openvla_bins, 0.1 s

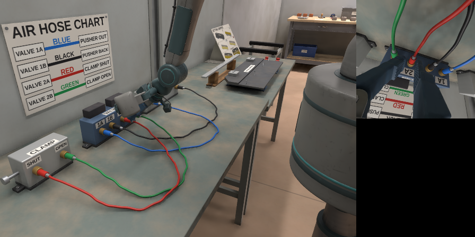R -171 -10 976, -62 53 58, -42 40 -82, 24. Base. Camera 1346, 0 -90 -44

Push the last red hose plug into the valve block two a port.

139 119 118 128 128 128 69 128 128 128
